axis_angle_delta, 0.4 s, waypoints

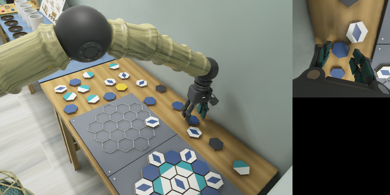R 936 -496 849, 0 0 -100, -93 37 0, 64. Base. Camera 304 -825 1488, 55 54 -64, 74 -67 6

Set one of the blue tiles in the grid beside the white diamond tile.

position: 0.0 0.1 -2.3; rotation: -0.15 -0.47 0.87 0.1; gripper: 6.1
